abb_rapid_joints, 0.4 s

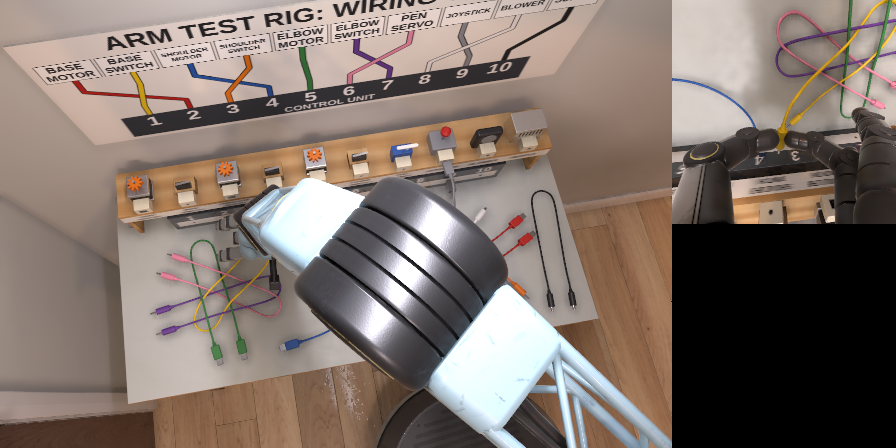R joints -37 60 -7 97 10 13 -53, 682 378 94, 19 5 -98, 21 97 9, 5, tips 0 -18 158, 30 97 176, 0 10 160, -30 98 175. Torso joints 765. Base. Camera 362 338 1157, 28 -8 -96, -27 -96 0
MoveAbsJ [-37.4,59.8,-6.6,97.0,10.4,12.9,-52.7], vmax, fine, tool0;
g_MoveTo 4.8;
Set_thumb [0.0,-17.9,157.8];
Set_index [30.3,96.9,175.7];
Set_middle [0.0,10.2,160.1];
Set_ring [-30.3,98.2,175.4];
Set_torso [765.3];
Set_base [0.0,0.0,0.0];

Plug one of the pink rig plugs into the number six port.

MoveAbsJ [-37.7,53.6,-8.4,100.9,13.3,17.1,-54.4], vmax, fine, tool0;
g_MoveTo 0.0;
Set_thumb [0.0,-7.4,152.3];
Set_index [30.3,95.5,176.4];
Set_middle [0.0,-5.8,150.2];
Set_ring [-30.3,98.4,175.4];
Set_base [0.2,0.0,0.0];
